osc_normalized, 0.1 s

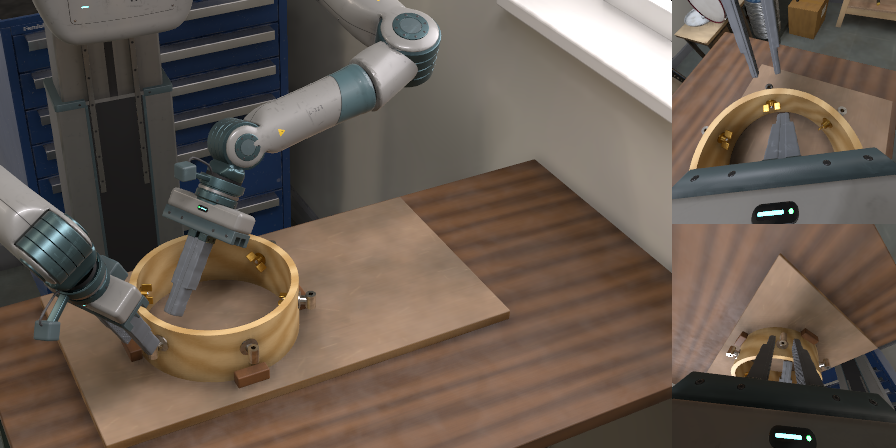R 722 -150 116, -25 38 -89, -83 -56 0, 32. L 646 -76 92, 35 -53 -77, -83 -56 0, 0. Camera 1919 -360 1152, -75 32 -58, 39 92 1

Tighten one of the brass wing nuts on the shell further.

[-0.015, 0.027, -0.057, 0.000, 0.000, 0.000, 0.50, 0.009, -0.012, 0.000, 0.000, 0.000, 0.000, 0.99]
